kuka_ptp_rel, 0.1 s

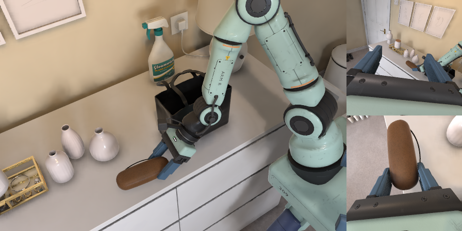R joints 68 7 35 143 162 27 -17, 310 -353 848, 70 -9 -71, -13 -99 0, 58. L joints -58 -48 -19 135 12 18 134, 226 78 1245, 58 -81 -7, -81 -58 0, 94. Torso joints 291. Camera 529 162 1646, -33 -60 -73, -85 53 -5

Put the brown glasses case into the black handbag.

R: PTP_REL {A1 2.18, A2 -4.52, A3 2.05, A4 -1.00, A5 -9.49, A6 -4.52, A7 12.06}
R: GRIP(48.2)
L: PTP_REL {A1 -0.02, A2 -0.06, A3 -0.08, A4 -0.02, A5 -0.02, A6 0.06, A7 -0.04}
